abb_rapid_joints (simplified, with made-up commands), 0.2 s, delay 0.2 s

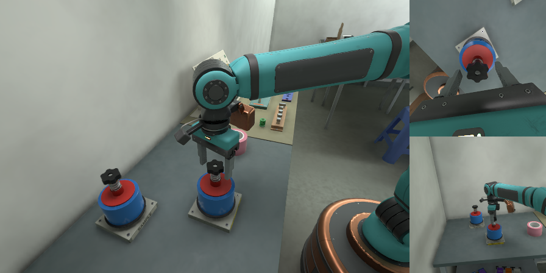R joints -36 11 85 0 84 135, 639 417 174, 0 0 -100, 99 -17 0, 75. Camera 448 737 527, 47 -68 -56, -84 -54 -5
MoveAbsJ [-35.8,11.1,85.0,0.1,83.6,135.4], v10, fine, tool0;
g_MoveTo 75.5;

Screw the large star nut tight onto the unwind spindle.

MoveAbsJ [-35.8,11.1,82.0,0.0,86.6,135.5], v100, fine, tool0;
